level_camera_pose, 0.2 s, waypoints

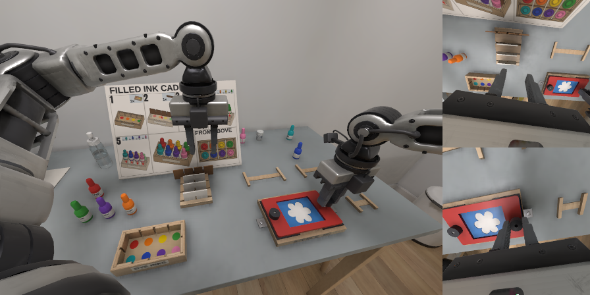R 272 342 253, 0 100 0, 97 0 24, 25. L -44 223 312, -1 100 0, 100 1 4, 40. Base. Head 29 35. Camera 395, 0 58 82, 100 0 0
R568585313500600500597500524025 L489556328499600500600501504040 B500500500 E500500

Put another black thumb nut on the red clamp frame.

R568587313501600500597499524000
